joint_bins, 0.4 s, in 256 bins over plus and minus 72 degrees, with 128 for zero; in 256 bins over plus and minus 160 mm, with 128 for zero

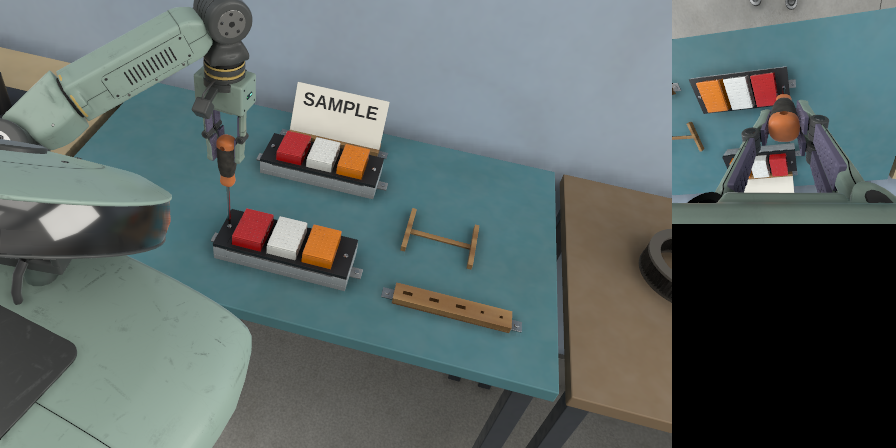R joints -72 114 63 96 61 112 139, 641 130 228, 0 0 -100, -8 100 0, 31. Torso joints 609. Base. Camera -64 -344 894, 67 25 -70, 43 -90 10

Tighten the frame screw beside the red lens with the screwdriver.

124 132 131 129 125 124 42 0 128 128 128 128
